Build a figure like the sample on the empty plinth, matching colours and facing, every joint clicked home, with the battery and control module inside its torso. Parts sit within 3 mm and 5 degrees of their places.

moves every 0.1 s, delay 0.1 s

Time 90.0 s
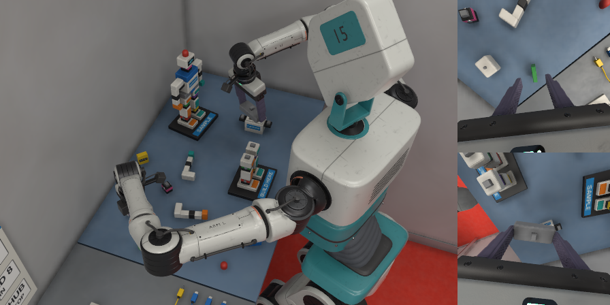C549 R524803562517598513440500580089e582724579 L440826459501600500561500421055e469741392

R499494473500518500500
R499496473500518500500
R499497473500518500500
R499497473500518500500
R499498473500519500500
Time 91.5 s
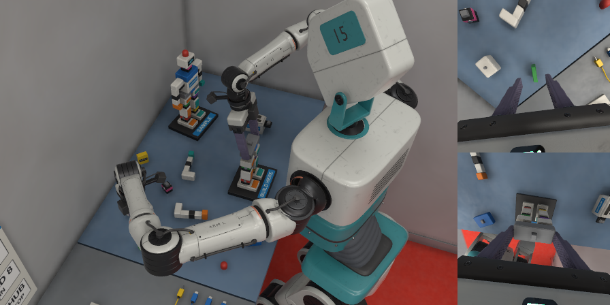C549 R521803523520598493533500595089e569721568 L440826459500600500561500421055e469741392

hold
hold
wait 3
R500500499
hold
hold
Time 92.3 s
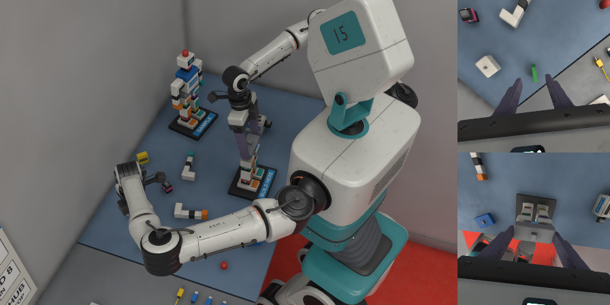C549 R521803523520598493533500594089e570721568 L440826459500600500561500421055e469741392

hold
R501501500
R502502499501499500500
R502504499
R501505500500500500500
R500508500
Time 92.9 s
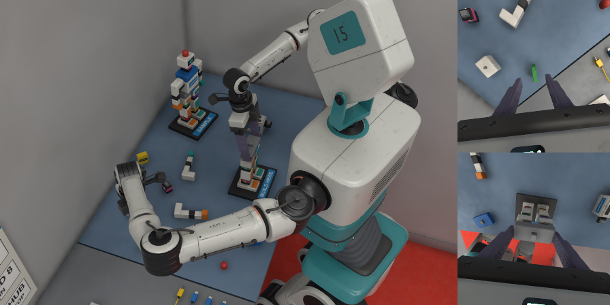C549 R522804523520598494532499595089e569721568 L440826459500600500561500421055e469741392

R500510500
R501512500
R501512499
R501512500
hold
